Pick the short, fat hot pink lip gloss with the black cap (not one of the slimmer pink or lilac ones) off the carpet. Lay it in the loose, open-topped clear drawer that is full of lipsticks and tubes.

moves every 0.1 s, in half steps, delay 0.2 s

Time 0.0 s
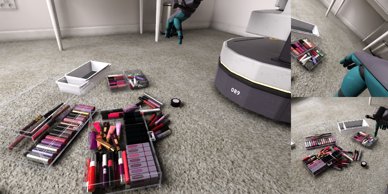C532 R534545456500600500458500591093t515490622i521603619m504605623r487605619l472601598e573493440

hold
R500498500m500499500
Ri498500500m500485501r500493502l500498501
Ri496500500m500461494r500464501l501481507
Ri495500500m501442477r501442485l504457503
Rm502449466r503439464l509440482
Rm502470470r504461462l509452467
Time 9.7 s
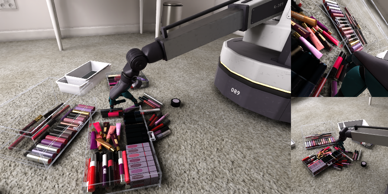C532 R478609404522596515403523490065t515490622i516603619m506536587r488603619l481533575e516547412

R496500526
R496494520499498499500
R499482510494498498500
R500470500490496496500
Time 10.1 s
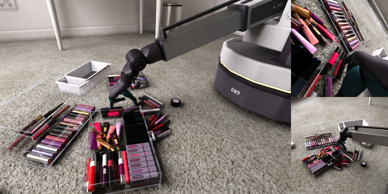C532 R477609409521596518403523491065t515490622i516603619m506536587r488603619l481533575e515547415

R502464489483492495500
R503466481480490496500
R503478487484494497500
hold
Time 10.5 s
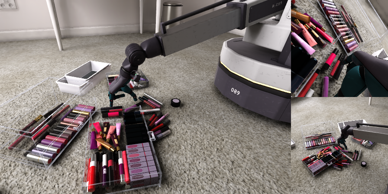C532 R477604408523597511404524485065t515490622i516603619m506536587r488603619l481533575e515541419

hold
R500498500500500500500
Rt513499500
Rt522498499
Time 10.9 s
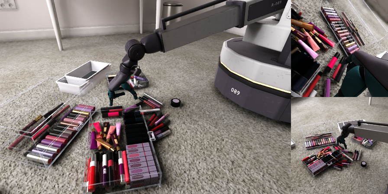C532 R477602407524597506405525482065t515490622i516603619m506536587r488603619l481533575e515540420

Rt522499498
Rt520500497
Rt519500495
Rt518500495
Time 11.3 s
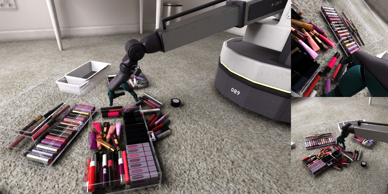C532 R477602407524597507405525482067t537488621i516603619m506536587r488603619l481533575e515540420

Rt517501494
Rt516502494
Rt516502493
Rt516502492
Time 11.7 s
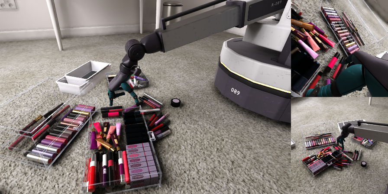C532 R477602407524597507405525482066t562489613i516603619m506536587r488603619l481533575e515540420

Rt515503491
Rt515504490
Rt514504489
Rt513504489
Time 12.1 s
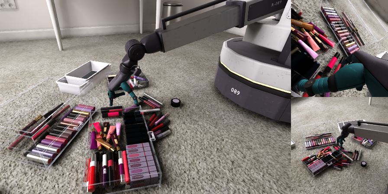C532 R477602407524597507405525482063t580492604i516603619m506536587r488603619l481533575e515540420

Rt513505488
Rt512505488
Rt511506488
Rt510506487
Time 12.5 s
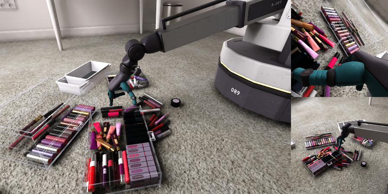C532 R477602407524597507405525482057t597498590i516603619m506536587r488603619l481533575e515540420

Rt510506486
Rt508506486
R500500497t498499504r500499501
R503502484494498498500t497498505
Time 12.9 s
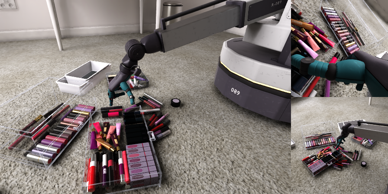C532 R477602407524597507405525482049t611506571i516603619m506536587r488603619l482534575e515540420

R507504471489496498500
R508506464486496498500t499499501r500501500
R506510466486496498500t502501497
R504518477490496499500t504503492
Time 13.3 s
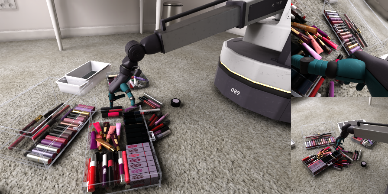C532 R478603402525597502405525479051t608504576i516603619m506536587r488602620l482534575e514541419

R502524489496498499500t506505490r500501499
R501524496t506506488
R500522500t506506488
R501522501r500499500
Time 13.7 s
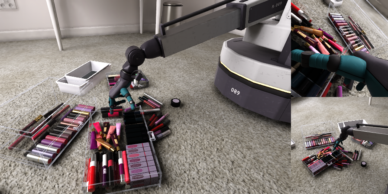C532 R479608398526596498406525476047t614509566i516603619m506536587r488604619l481534575e514546417

R500520500
R500518500t500501498
R500516500r501500500
R501512501499500499500r501501500
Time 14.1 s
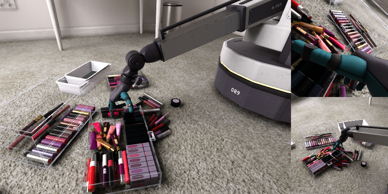C532 R479612398526597498406524476042t618513557i518603619m506536587r486603619l481534575e514550417

Rr500503500
hold
Ri499500500r500503499
R501508501
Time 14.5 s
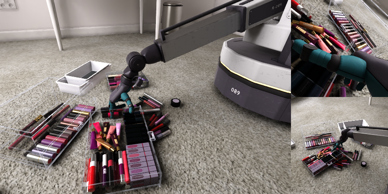C532 R479612398524597498406522476042t618513557i518603619m506536587r487602620l481534575e515550417

R501496501
R500480503
R499464501i499499500r501501500
R499454501r501499501
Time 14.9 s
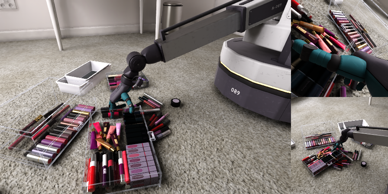C532 R479611398525597497406524476042t618513557i518603619m506536587r486605619l481534575e515549418

R500450503i499500500r501498501
R500446503i499501500
R500442494501500501500
R502442486r501500500
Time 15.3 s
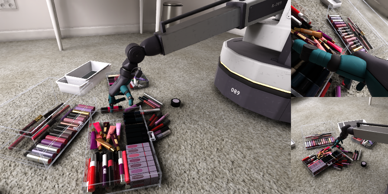C532 R479602399526596497406525476042t618513557i518602619m506536587r486604620l481534575e514543418

R506450463506498502500
R509466441509498505500
R511488427512498508500
R514510427513498509500
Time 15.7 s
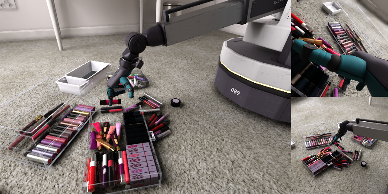C532 R480592393525597500406524476042t618513557i518603619m506536587r486604620l481534575e516533414

R512536444513498509500
R508554467512498508500
R503560484510498506500
R502556494506498505500
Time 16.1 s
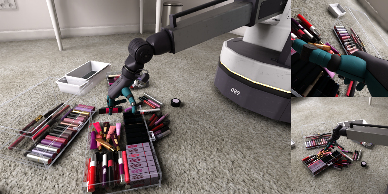C532 R482596381519598510405520477042t618513557i518603619m506536587r486604620l481534575e520534398

R501544499503500503500
R503536500501500501500
R500518500
hold
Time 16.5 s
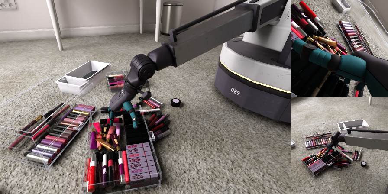C532 R482608379516598514405519477042t618513557i518603619m506536587r486604620l481534575e522547393

hold
hold
R500500500
R500502500
R500504500
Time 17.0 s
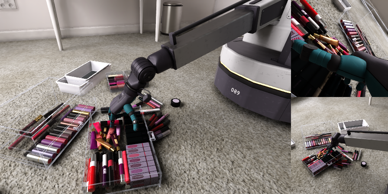C532 R482609380516598514405519477042t618513557i518603619m506536587r486604620l481534575e522548394

R500504500
R500504500
R500504500
R500496500
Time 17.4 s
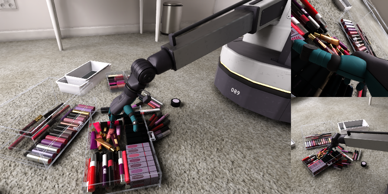C532 R482610380516598514404519477042t618513557i518603619m506536587r486604620l481534575e522548393

hold
hold
hold
hold
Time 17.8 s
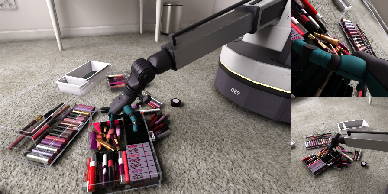C532 R482610380516598514404519477042t618513557i518603619m506536587r486604620l481534575e522548393

hold
Ri504489503r498516493
Ri505488504r497518492
Rr497518491
Ri502495501r499507495
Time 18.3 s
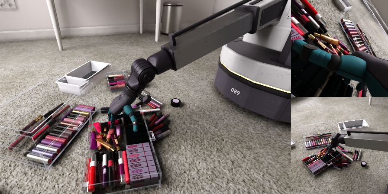C532 R482610380516598514405519477039t618513557i520598621m506536587r485612617l481534575e522548393

Rr501500500
Rr501496502
hold
hold
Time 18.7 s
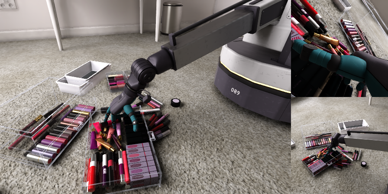C532 R482610380516598514404519477036t618513557i522591622m506536587r484622611l481534575e522548394

Rr500499501
hold
hold
R500486500r501500500
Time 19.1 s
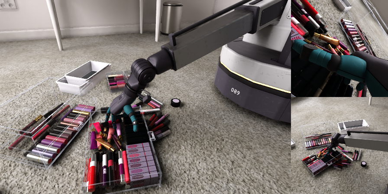C532 R482610380516598514404519477036t618513557i523590622m506536587r484619613l481534575e522548393

R500472500
R500464500r502500500
R500464500
R500458500
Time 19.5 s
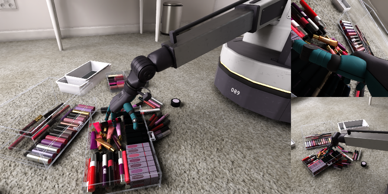C532 R482606380516598514405519477036t618513557i523590622m506536587r485619613l481534575e522545394

R500452500
R501446501
R503438500
R511430502
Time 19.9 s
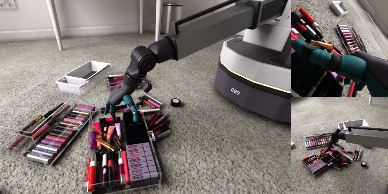C532 R482598380516598514405519477036t618513557i523590622m506536587r486619613l481534575e522539394

R524424506
R542424510
R556428512
R566434513
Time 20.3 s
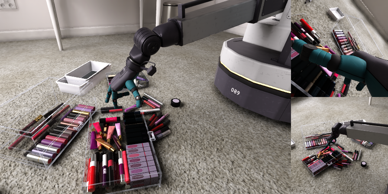C532 R487582381515598514404518477036t618513557i523590622m506536587r486619613l481534575e527523395

R563440513
R540462509
R514484505
hold
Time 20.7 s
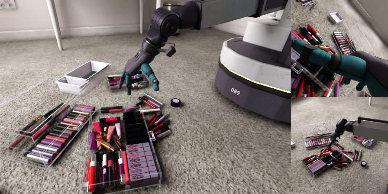C532 R499571383515598514404518477036t618513557i523590622m506536587r486619613l481534575e538515398

hold
hold
hold
hold
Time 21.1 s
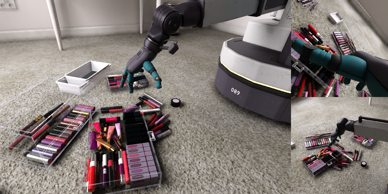C532 R499570383516598514405519477036t618513557i523590622m506536587r486619613l481534575e539513398

hold
hold
hold
hold
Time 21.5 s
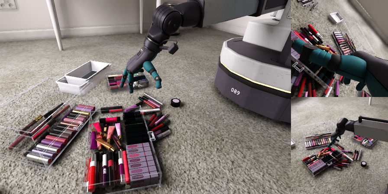C532 R499570383516598514405519477036t618513557i523590622m506536587r486619613l481534575e539513398

hold
hold
